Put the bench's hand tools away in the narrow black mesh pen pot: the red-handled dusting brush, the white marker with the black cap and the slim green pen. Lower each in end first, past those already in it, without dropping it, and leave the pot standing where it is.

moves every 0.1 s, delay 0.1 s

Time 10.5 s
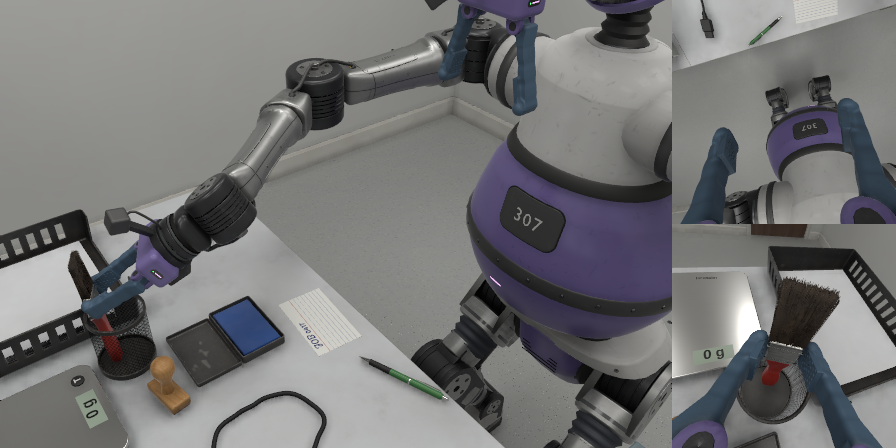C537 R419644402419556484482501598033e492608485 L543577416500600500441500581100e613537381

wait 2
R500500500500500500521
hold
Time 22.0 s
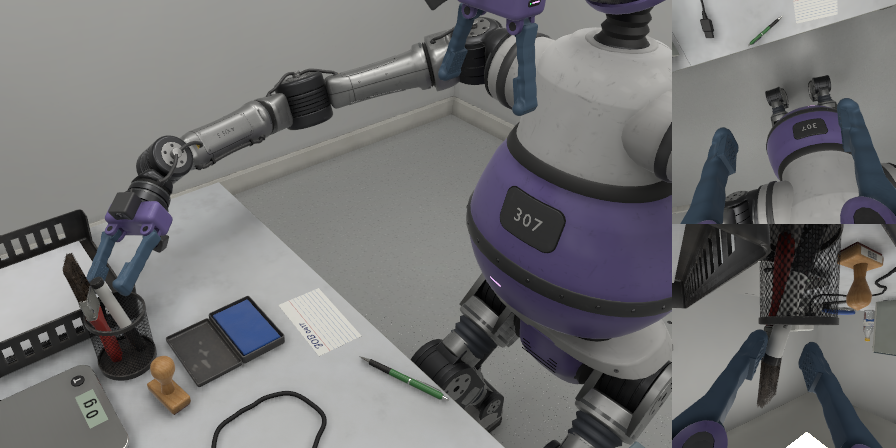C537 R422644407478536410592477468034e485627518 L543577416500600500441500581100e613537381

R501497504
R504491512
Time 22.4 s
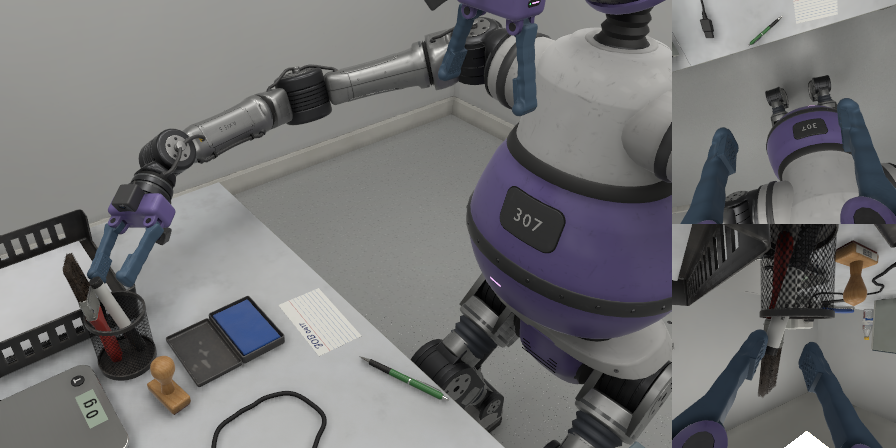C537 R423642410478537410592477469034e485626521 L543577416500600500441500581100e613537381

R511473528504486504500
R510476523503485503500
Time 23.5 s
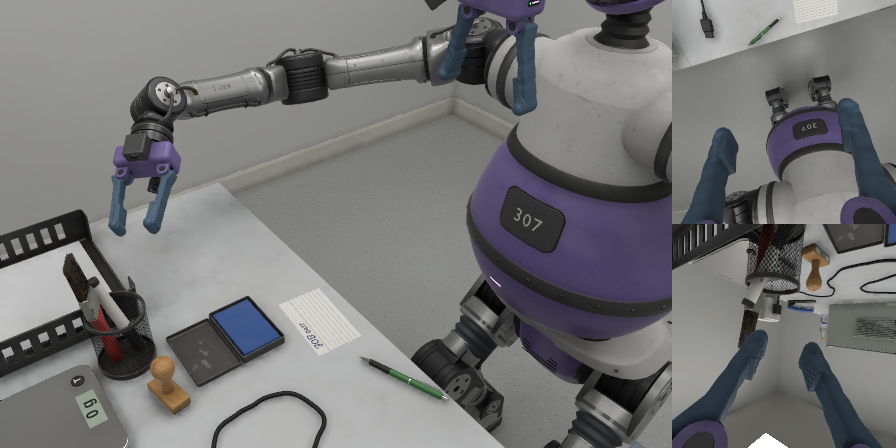C537 R431630421500542409599485493034e484621530 L543577416500600500441500581100e613537381

R541503488503485504500
R546505486504484504500e500498497
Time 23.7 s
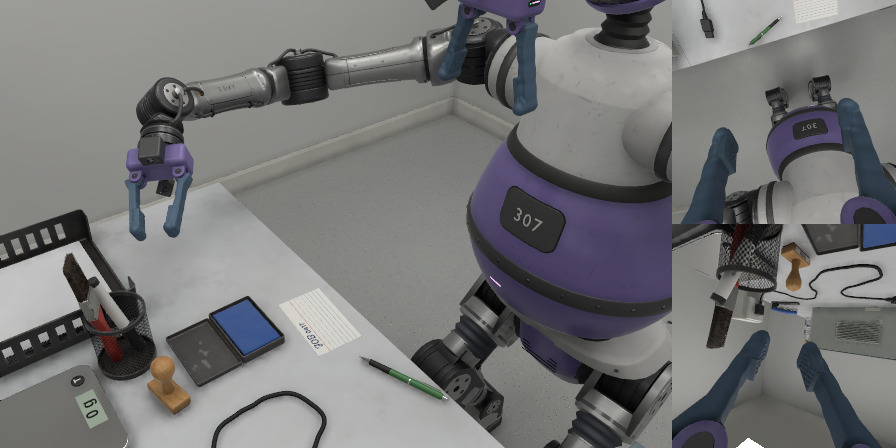C537 R440631419508544411599488503030e484621530 L543577416500600500441500581100e613537381

R548507486504484504500
R548507487504484505500
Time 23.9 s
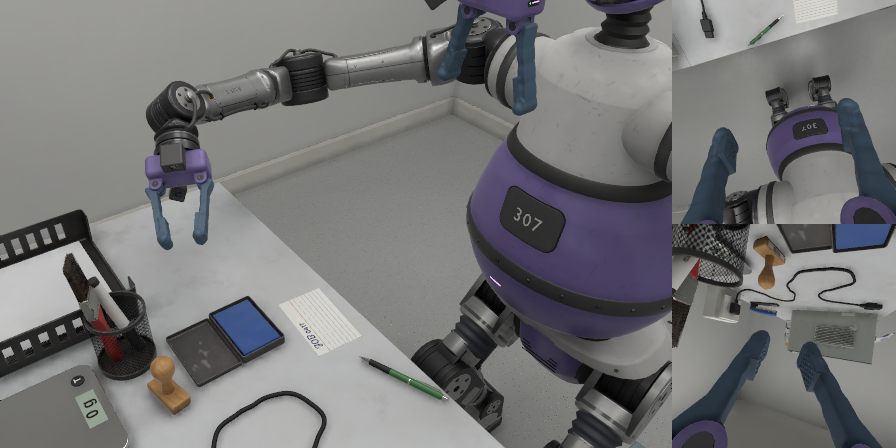C537 R450632416517547414598491515030e484621529 L543577416500600500441500581100e613537381

R548509487504485504500
R548509486504485504500
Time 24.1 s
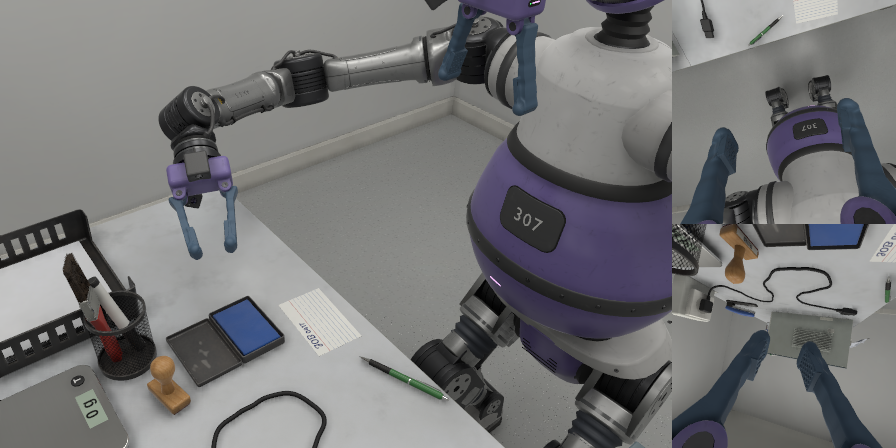C537 R458633414524550417597494524030e484621528 L543577416500600500441500581100e613537381

R548510486504484504500
R547511487504484504500
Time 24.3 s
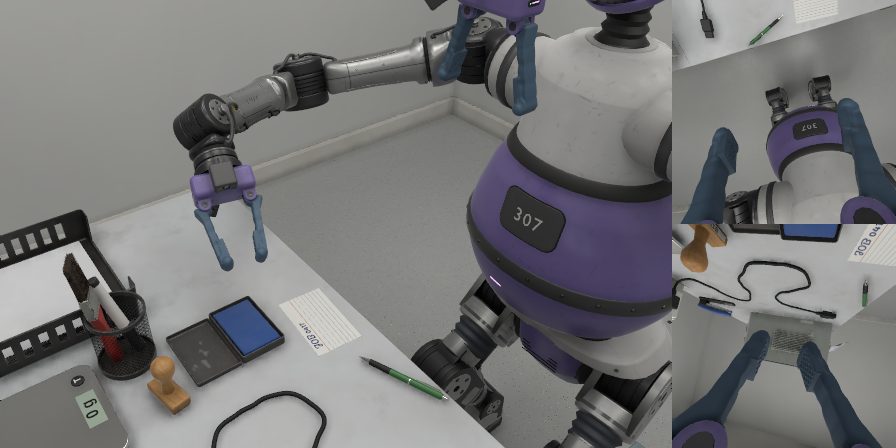C537 R472636410533554423593496537030e484621526 L543577416500600500441500581100e613537381

R547513488504484504500
R546514487503484504500
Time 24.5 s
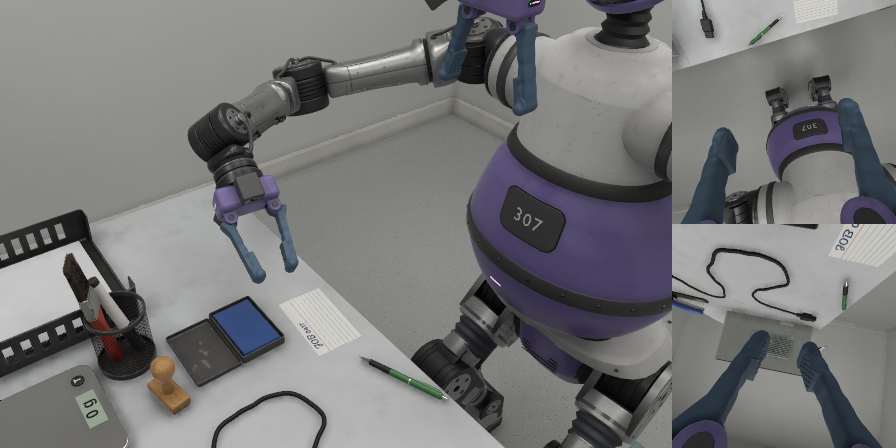C537 R483638407541557429587498548030e484622522 L543577416500600500441500581100e613537381

R546516487503485504500
R545519488504485504500
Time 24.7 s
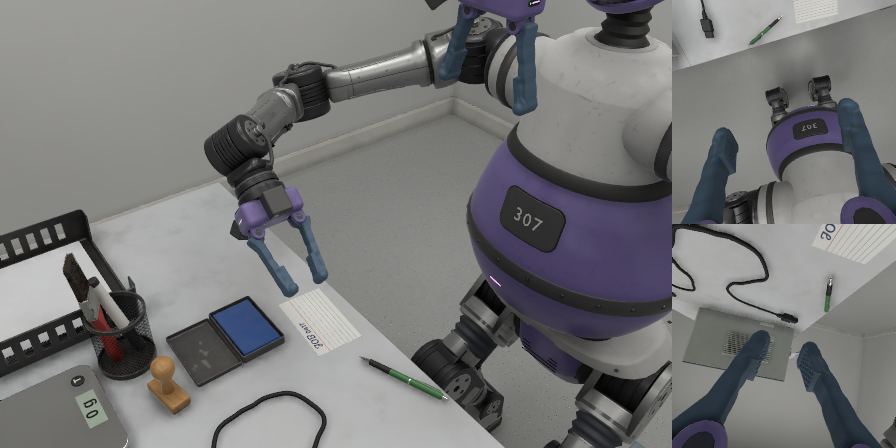C537 R493642404547560436581500559030e485623517 L543577416500600500441500581100e613537381

R542522489504484504500
R537524490504484504500
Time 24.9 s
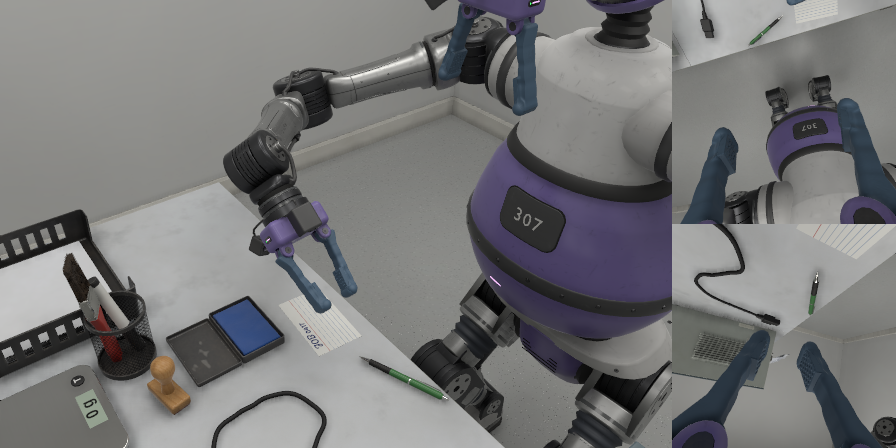C537 R503646401552564444573500568030e485624512 L543577416500600500441500581100e613537381

R531526492504485504500
R521525495503487504500
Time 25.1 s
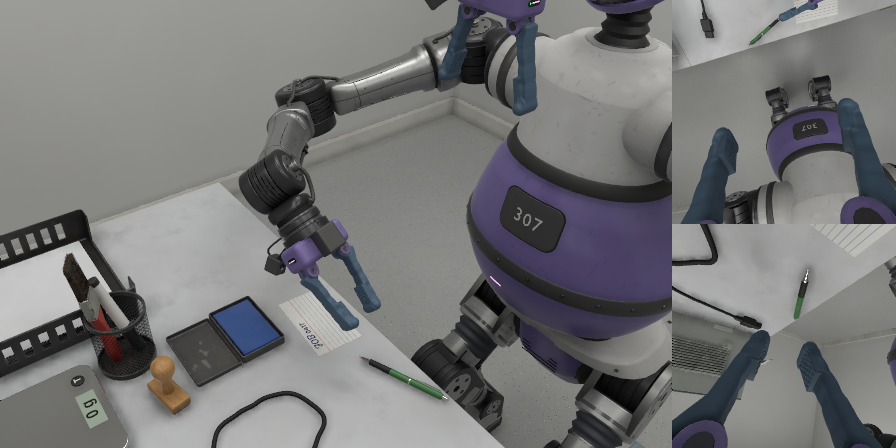C537 R511652399557567452564500576030e487625506 L543577416500600500441500581100e613537381

R510521498502490503500
R503512500501494502500
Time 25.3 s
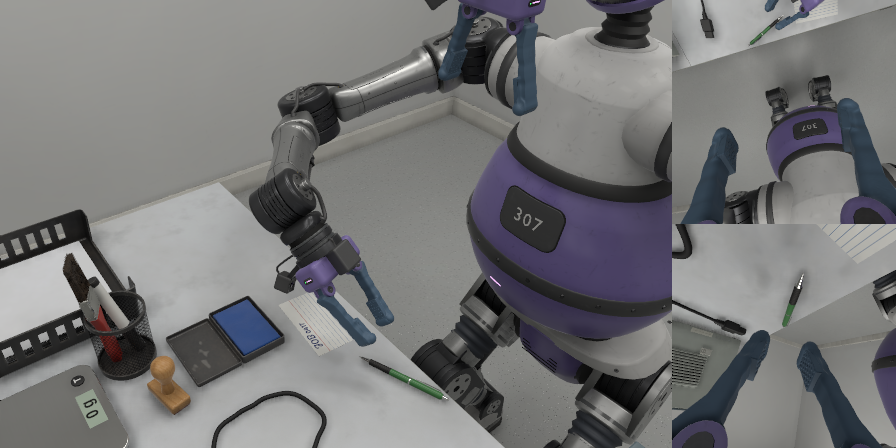C537 R515657398559570459557500582030e489626501 L543577416500600500441500581100e613537381

hold
hold
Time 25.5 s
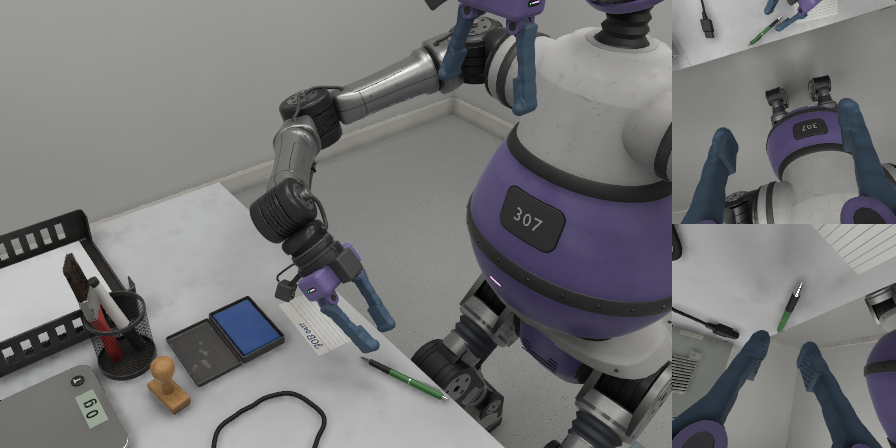C537 R515659398559571462554500584030e489627499 L543577416500600500441500581100e613537381

hold
R500500500
R500502500
R500510500
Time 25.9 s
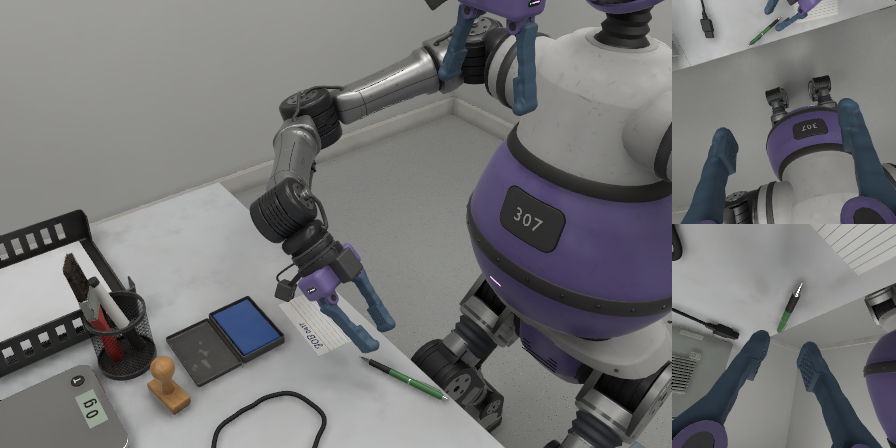C537 R515659398559571462554500584030e489627499 L543577416500600500441500581100e613537381

R499519499500501500500
R500523499
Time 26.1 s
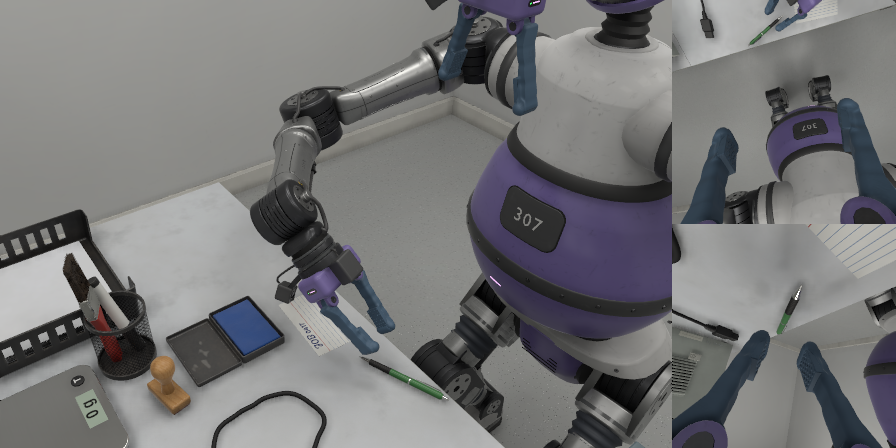C537 R515661398559571462554500584030e490628499 L543577416500600500441500581100e613537381

R500522500
R500517500
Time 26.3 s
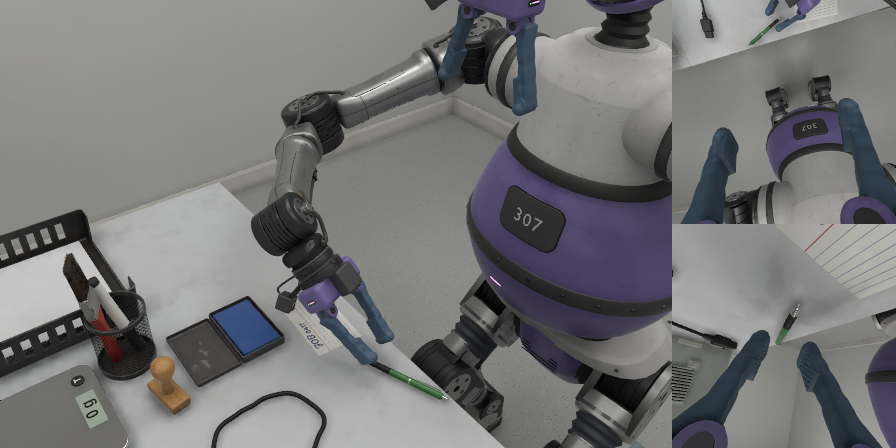C537 R515666398559571461555500584030e490630499 L543577416500600500441500581100e613537381

R500512500
R500508500
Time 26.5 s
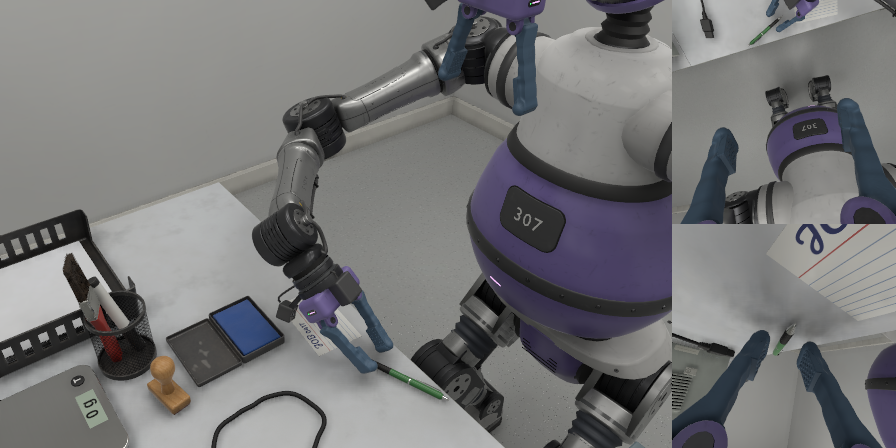C537 R515670398559571461555500584030e491632499 L543577416500600500441500581100e613537381

R500505500
hold
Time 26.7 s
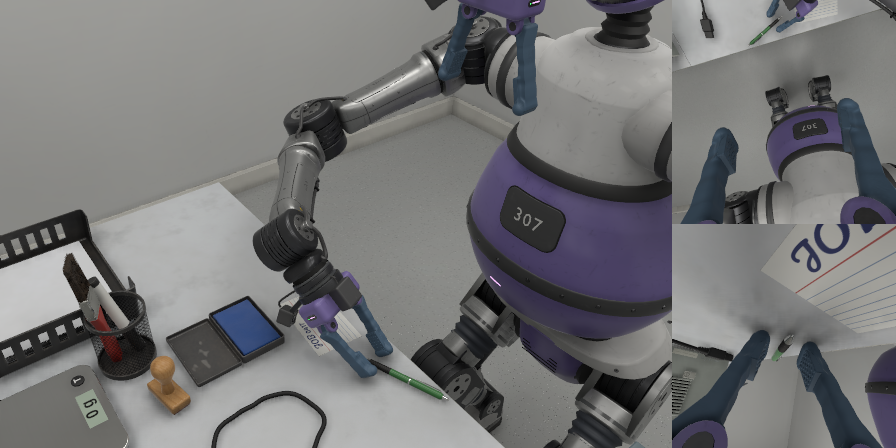C537 R515672398559571461555500584031e491633499 L543577416500600500441500581100e613537381

hold
R500503500501500500470
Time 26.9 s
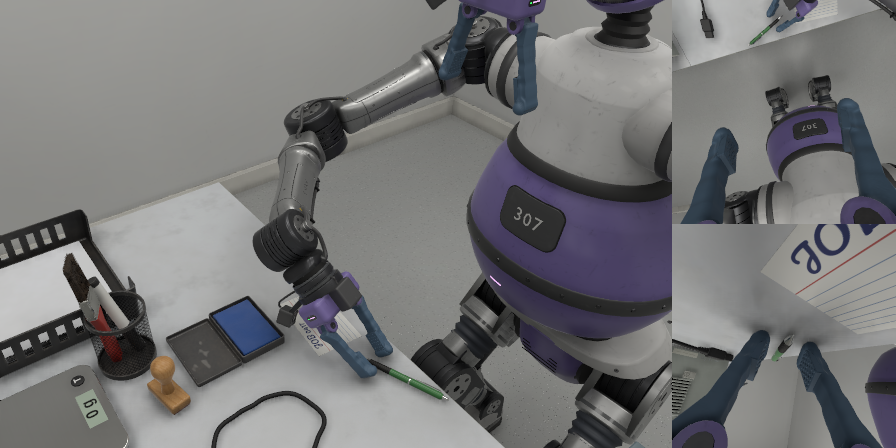C537 R515672398559571461555500584030e491633499 L543576416500600500441500581100e613537381

hold
R500503500500500500500
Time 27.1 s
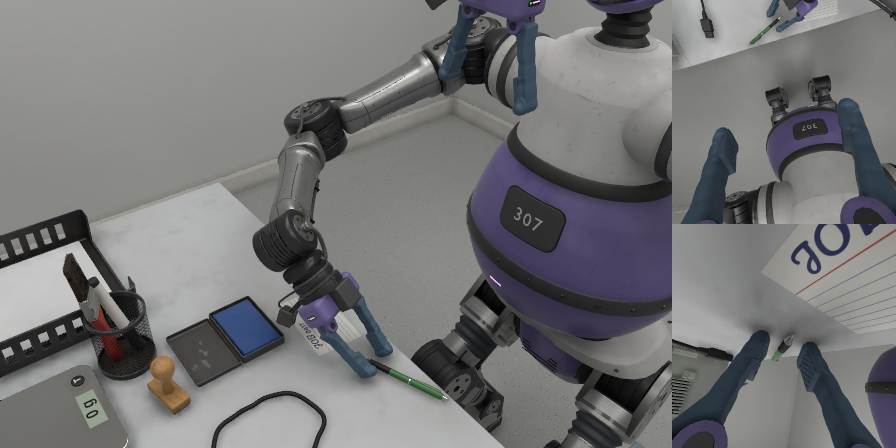C537 R515672398559571461555500584030e491633499 L543577416500600500441500581100e613537381

hold
hold
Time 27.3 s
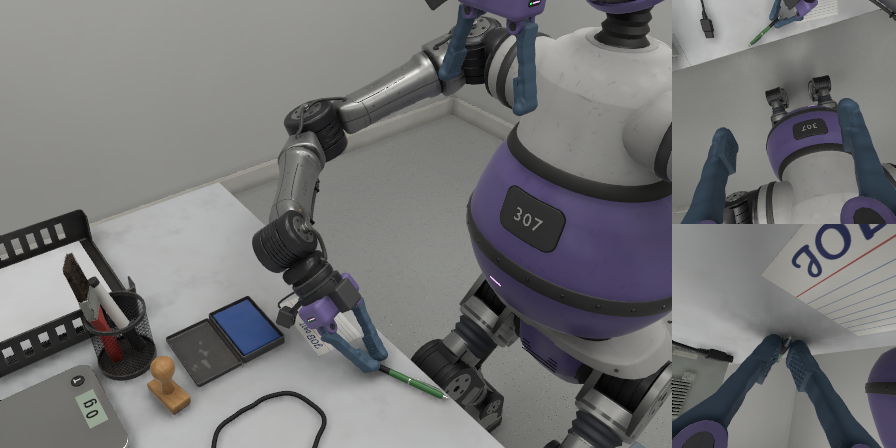C537 R515673398559571461555500584007e492633499 L543577416500600500441500581100e613537381

hold
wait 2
R499489500
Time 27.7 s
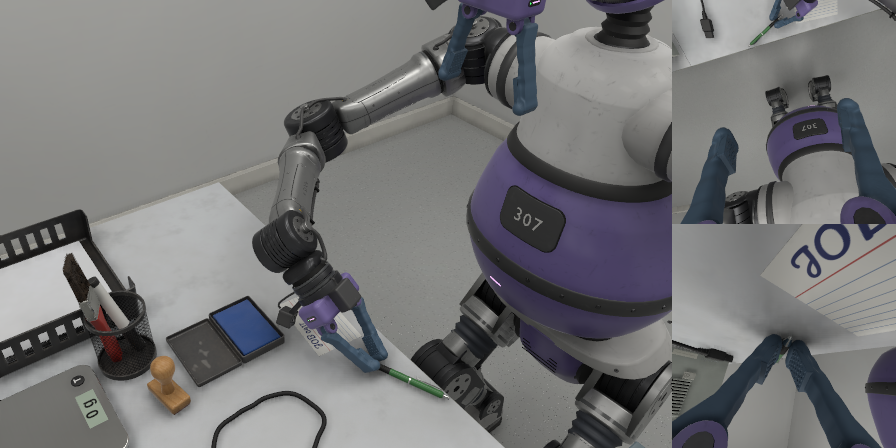C537 R515673398559571461555500584007e492633499 L543577416500600500441500581100e613537381

R497476500500500501500
R491465500500497505500e493475497
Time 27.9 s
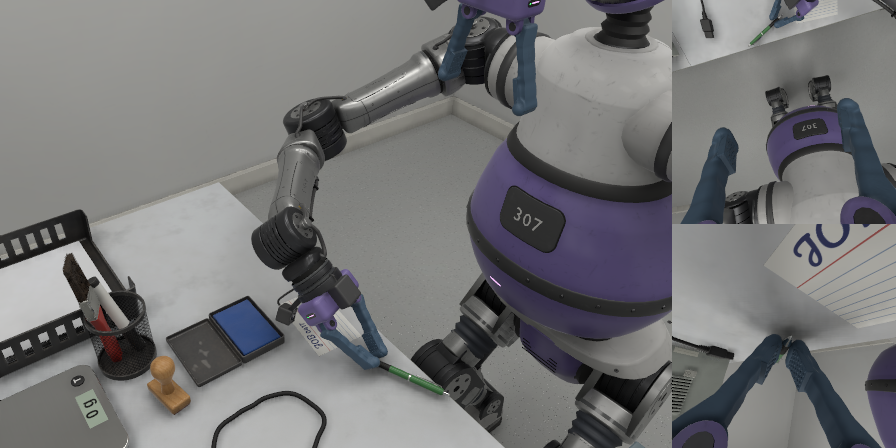C537 R515669398559571461555500584007e491632499 L543577416500600500441500581100e613537381

R485462501501495510500
R479461501502493514500
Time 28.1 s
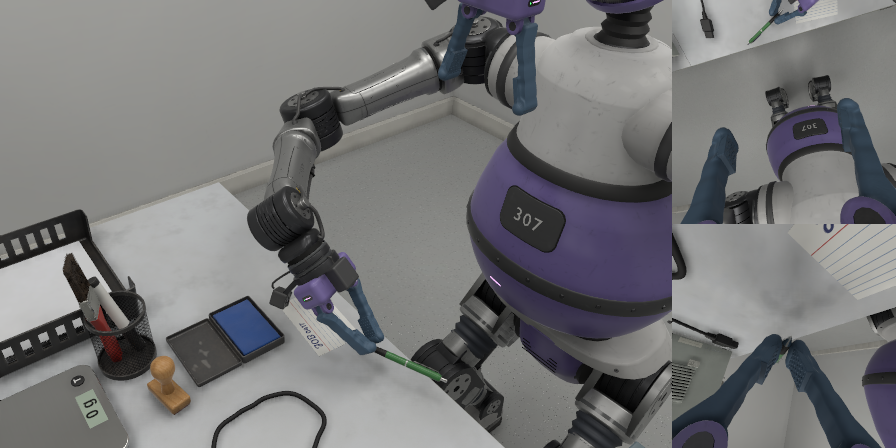C537 R512661398556574463552503585007e490627499 L543576416500600500441500581100e613537381

R474463501501492516500
R470465500501492517500
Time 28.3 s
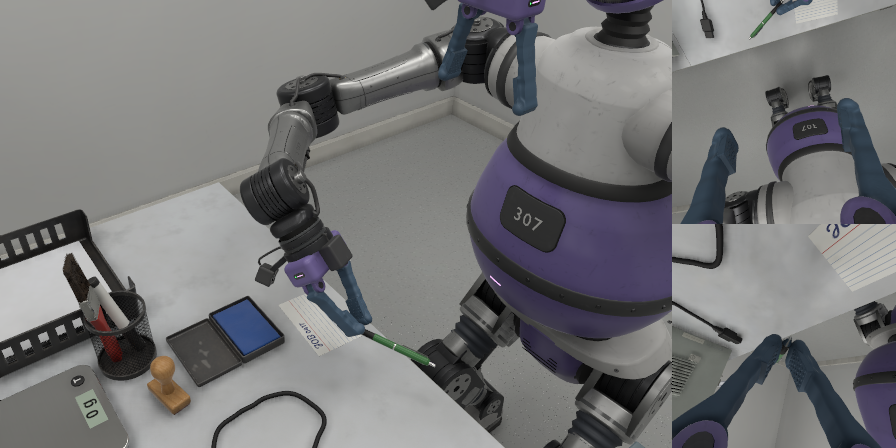C537 R507653398549580467547508588007e488620496 L543577416500600500441500581100e613537381

R468468501501492517500
R466472501501492517500
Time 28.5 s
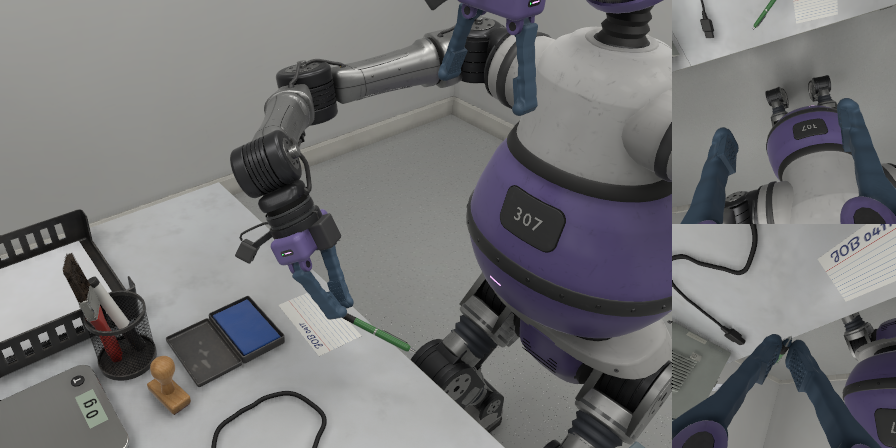C537 R500645399540587470540513591007e488612494 L543577416500600500441500581100e613537381

R465475500501492517500
R464476500502491517500
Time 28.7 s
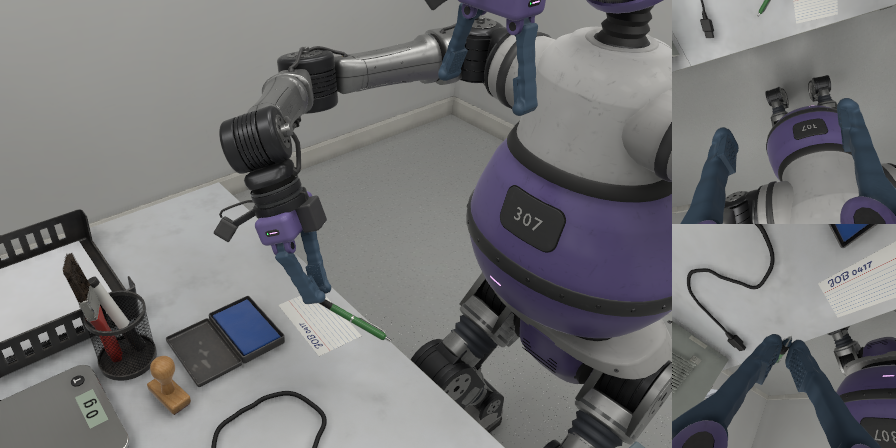C537 R492639399531591473532517593007e489605492 L543577416500600500441500581100e613537381

R464478501502491517500
R464480501501492518500
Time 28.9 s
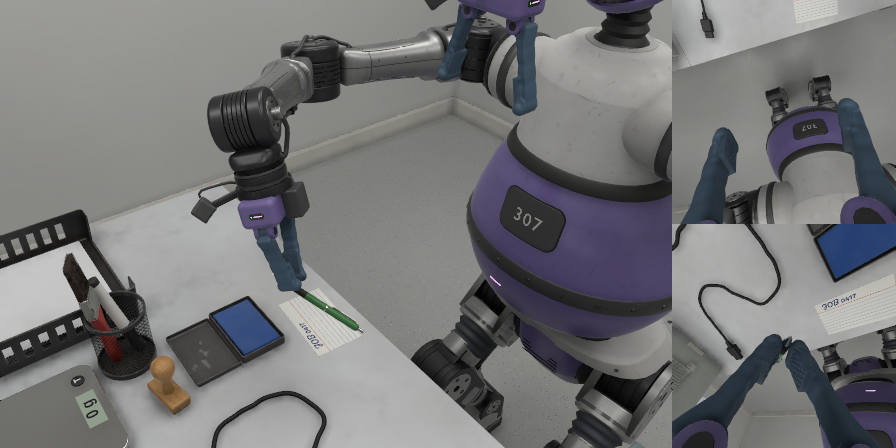C537 R484634399520595476523519596007e490600489 L543577416500600500441500581100e613537381

R464482500501492518500
R464483500501492517500
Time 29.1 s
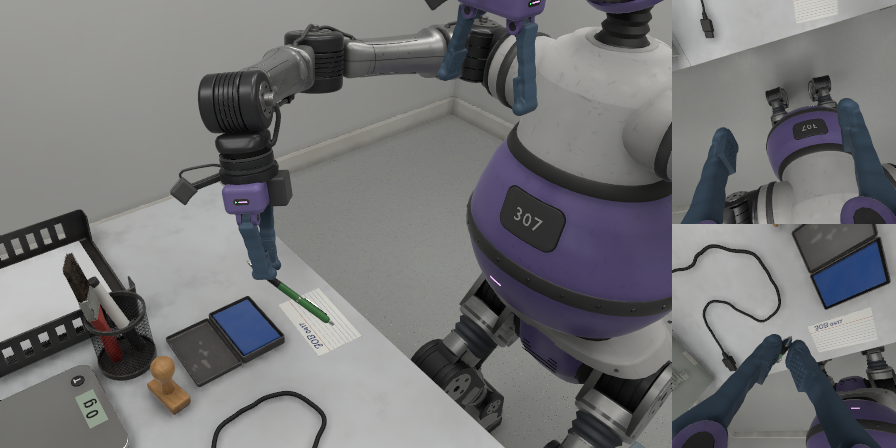C537 R476629399509597478514521597007e491595487 L543577416500600500441500581100e613537381

R465485500501492517500
R465486500501492517500
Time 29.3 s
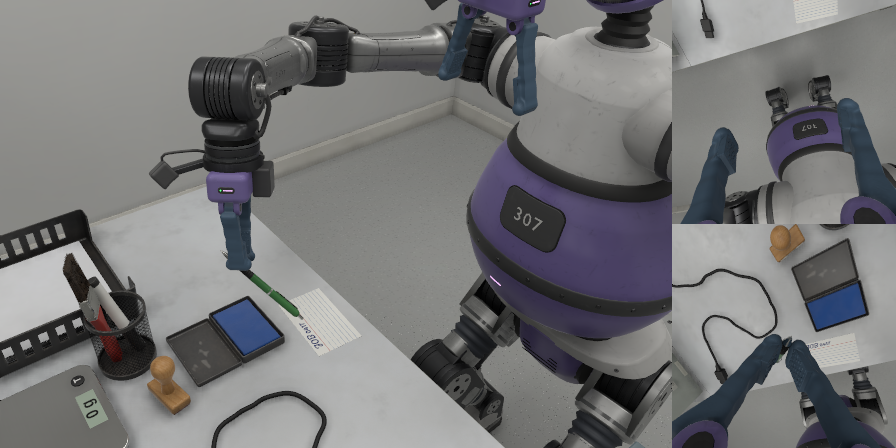C537 R468626399498598479505521598007e493591485 L543577416500600500441500581100e613537381

R466488500501492517500
R467489500500492517500
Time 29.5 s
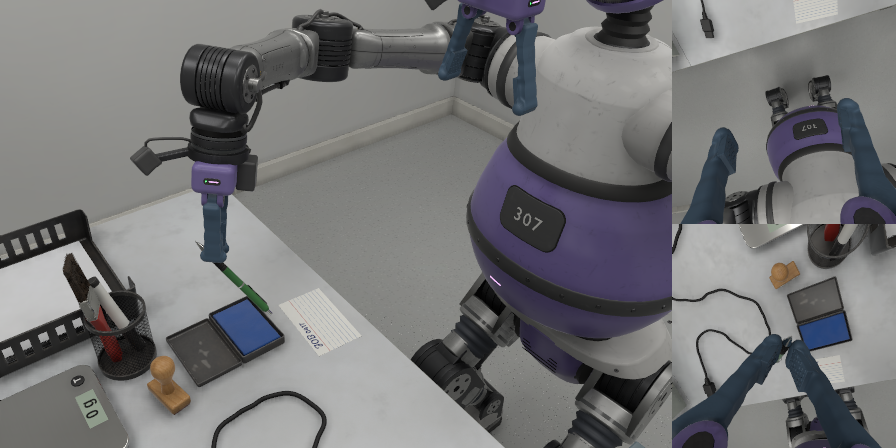C537 R462623399489597480498520598007e494588484 L543577416500600500441500581100e613537381

R467490500500492517500
R467491500501492518500
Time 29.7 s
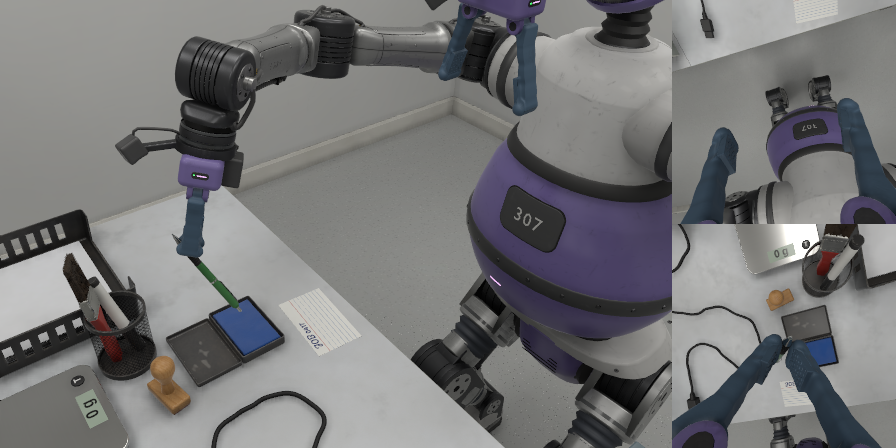C537 R453620399475594479487519597007e495587484 L543577416500600500441500581100e613537381

R468493499501492518500
R469494500501492517500
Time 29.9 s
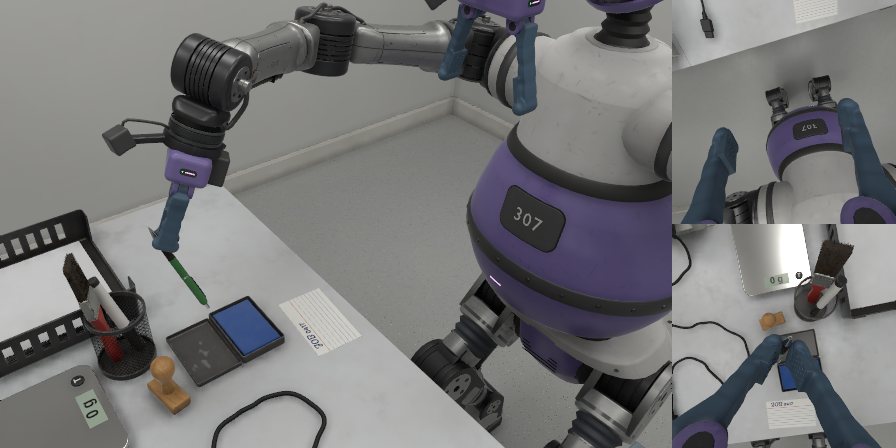C537 R445618399464590477478515596007e495586484 L543577416500600500441500581100e613537381

R470496500501492517500
R473498499501492517500
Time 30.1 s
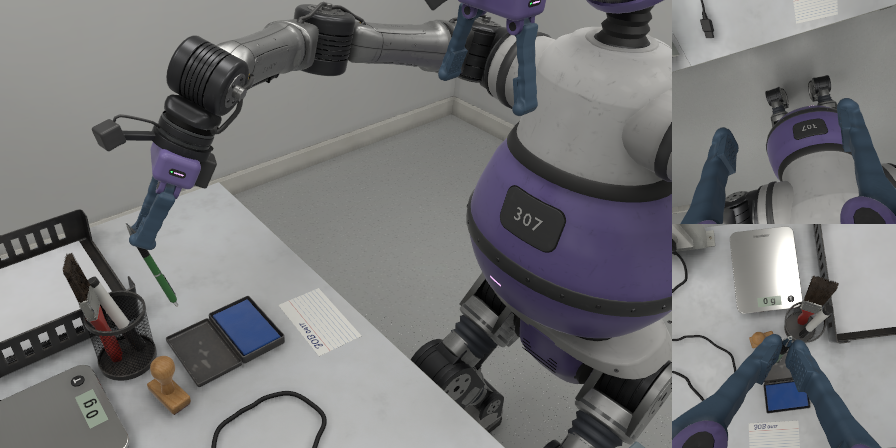C537 R438617399454585476471511595007e494585485 L543577416500600500441500581100e613537381

R477500499501492516500
R481501500500493514500
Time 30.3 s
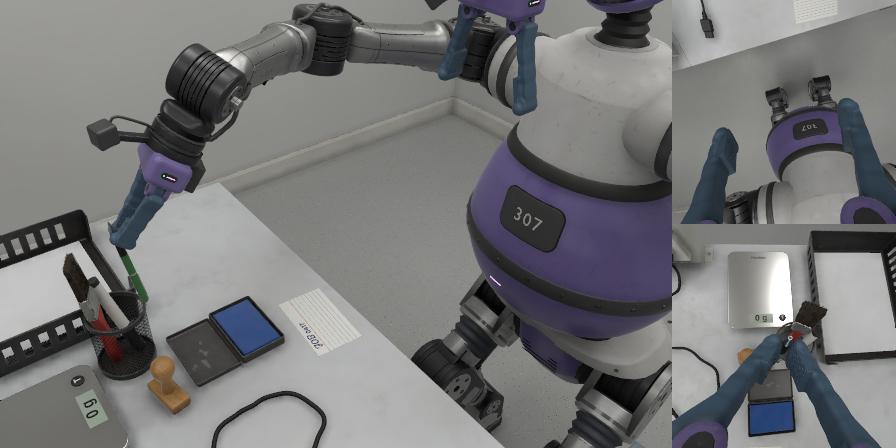C537 R433617399445579473464506593007e494586486 L543577416500600500441500581100e613537381

R487502500500494511500
R494501500500497507500
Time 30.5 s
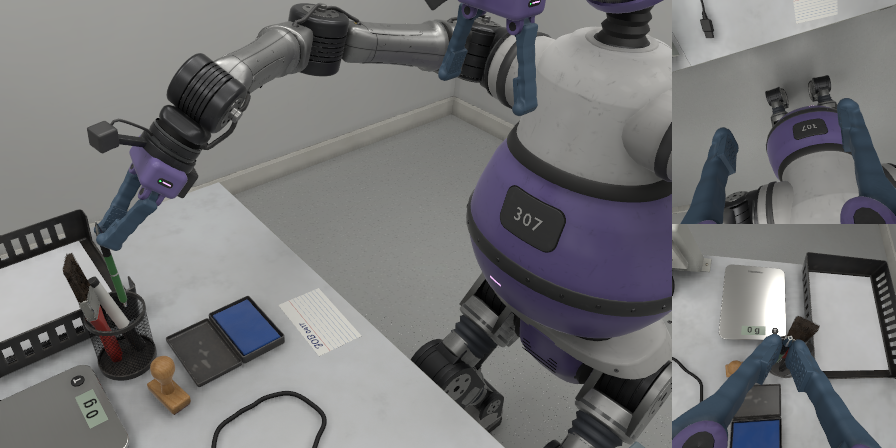C537 R429617399439573470458502591007e492587489 L543577416500600500441500581100e613537381

hold
R500499500500500500500
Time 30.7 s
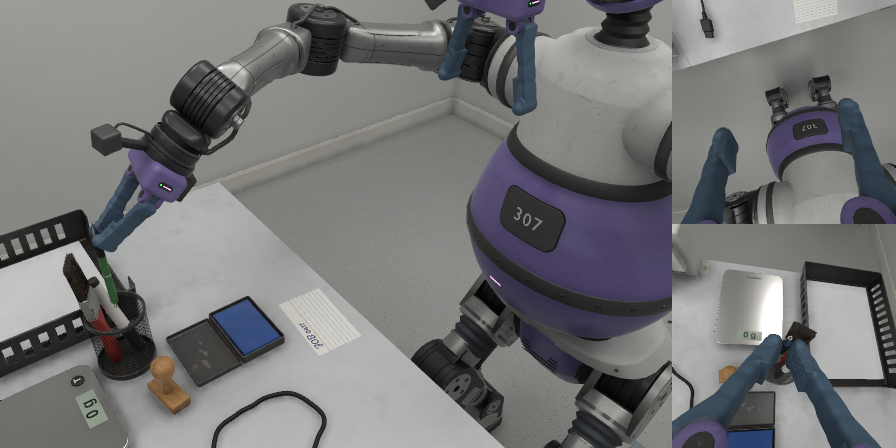C537 R428618399436571469457500590007e491587490 L543577416500600500441500581100e613537381

hold
hold
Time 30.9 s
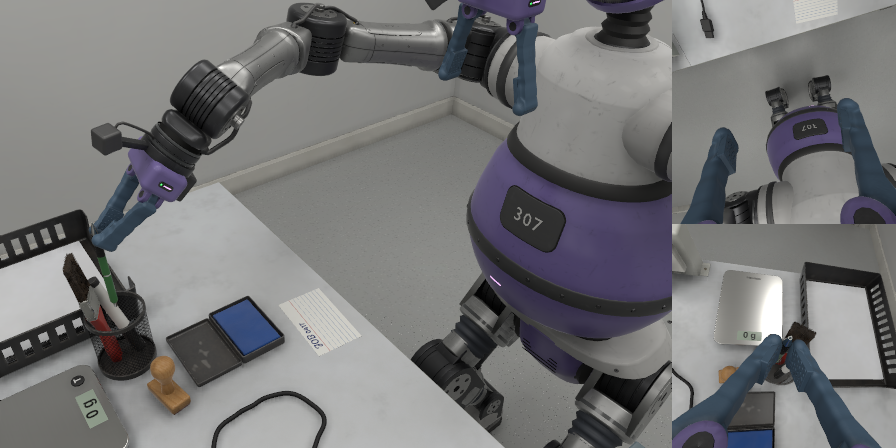C537 R428617399436571469457500590007e491587490 L543577416500600500441500581100e613537381

R500508500499501500500
R500517499499502499500
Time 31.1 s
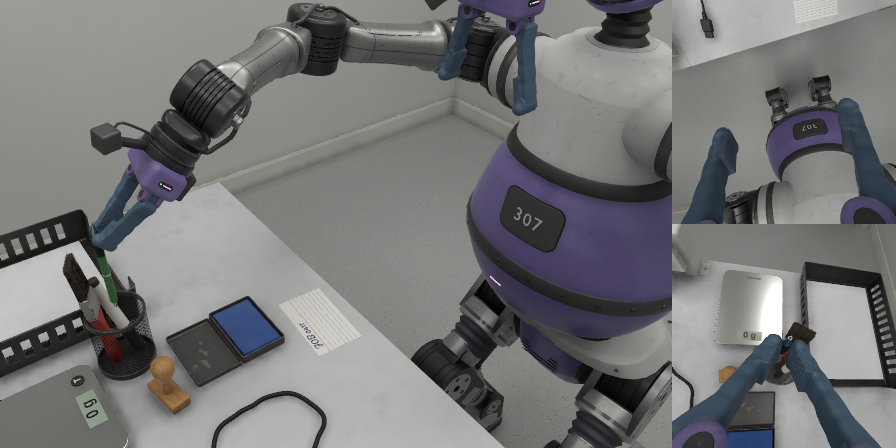C537 R428618399436571469457500590007e491587490 L543577416500600500441500581100e613537381

R499528499501501497500
R498536498503500495500
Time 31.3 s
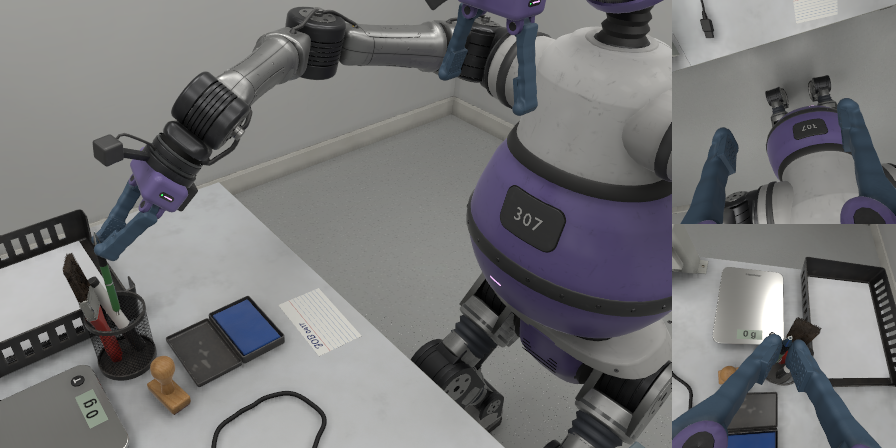C537 R428622399437571470458501591007e491589490 L543577416500600500441500581100e613537381

R496539497504500492500
R495537497505500490500
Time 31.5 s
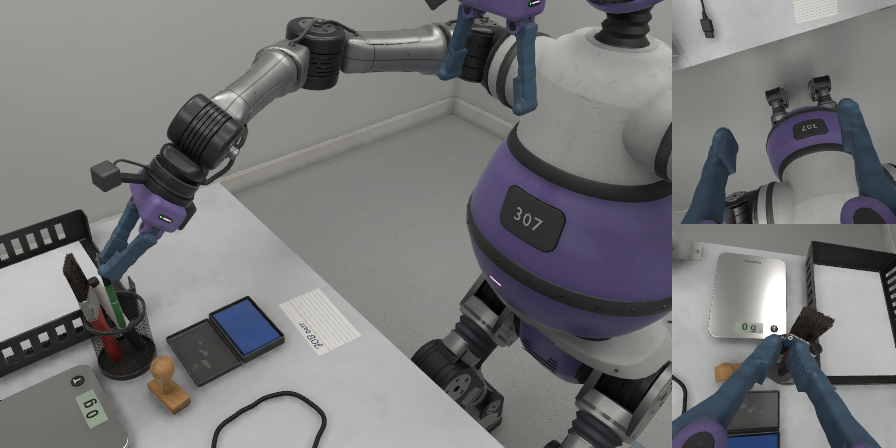C537 R427631398440575472458501591007e491592488 L543577416500600500441500581100e613537381

R494531497506500490500
R495524497505500492500
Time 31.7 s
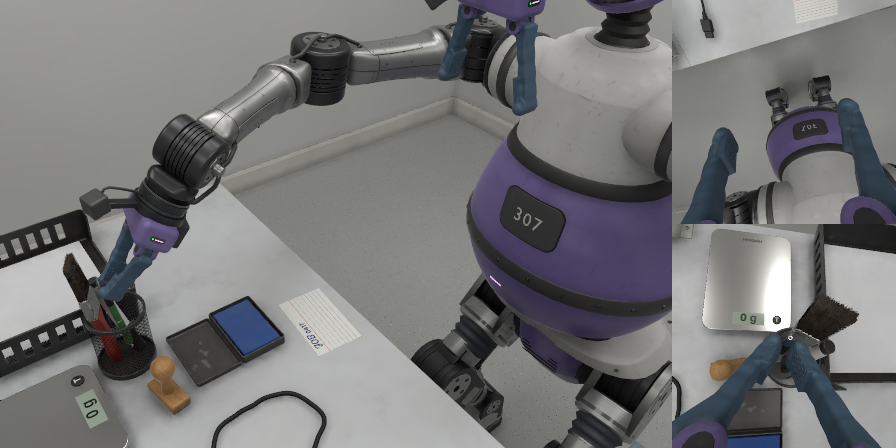C537 R426639398447581475458500591007e493596483 L543577416500600500441500581100e613537381

R498517498503500495500
R499512499502501497500
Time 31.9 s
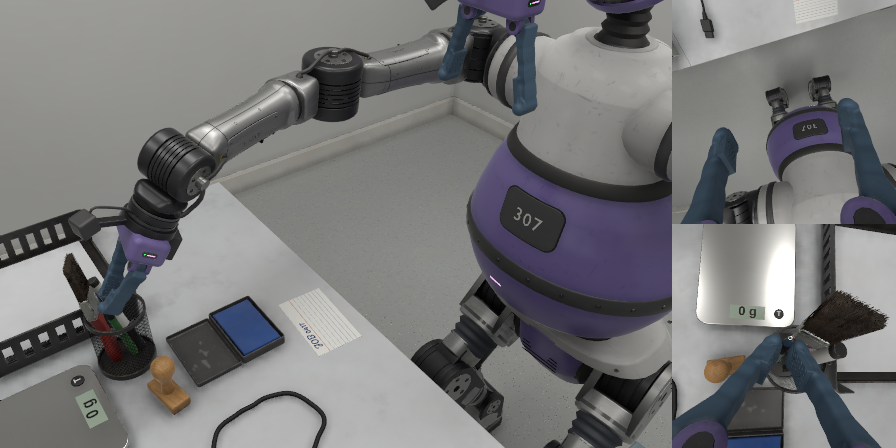C537 R425644397452585478458500591007e498599475 L543577416500600500441500581100e613537381

R499507500501501498500
R500504500
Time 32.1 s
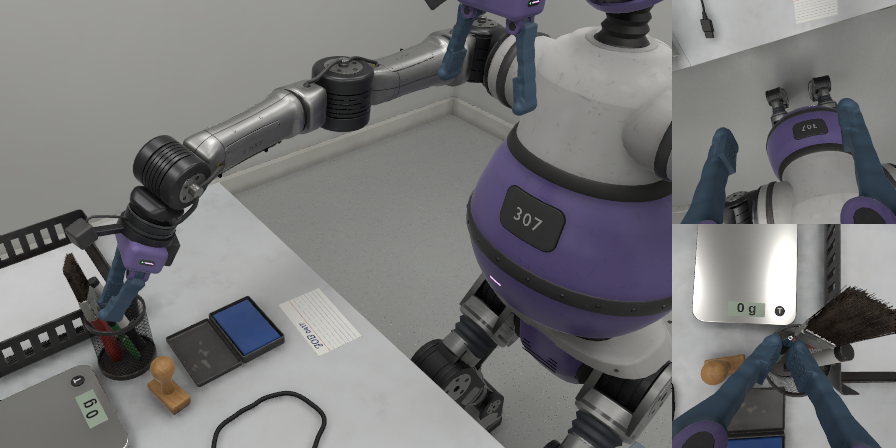C537 R425646397453586479459500591007e502601470 L543577416500600500441500581100e613537381

hold
hold
